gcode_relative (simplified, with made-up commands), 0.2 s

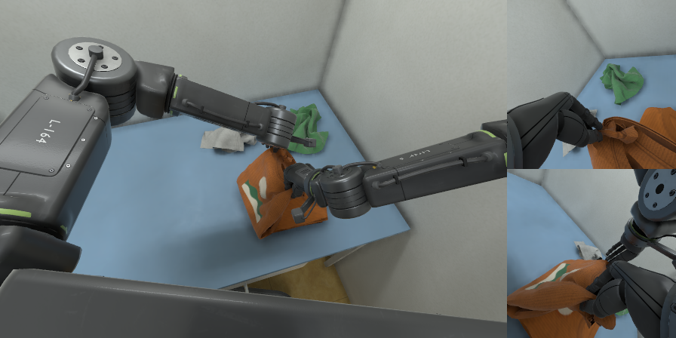R 388 -61 992, 4 3 -100, 85 52 5, 2, tips 13 28 106, 18 42 105, 3 42 106, -11 39 102, -23 75 92. L 526 -18 992, 0 0 -100, -100 -2 0, 0, tips 12 -29 106, 21 -40 105, 2 -41 107, -10 -38 102, -23 -40 92. Base. Head 6 57. Camera 124 6 1494, 53 5 -84, 10 -100 0

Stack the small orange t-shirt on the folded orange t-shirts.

T1 G91 G1 X4.3 Y-10.5 Z-10.0 A0.0 B0.0 C0.0 S0.2
T2 G91 G1 X3.5 Y-10.4 Z-10.2
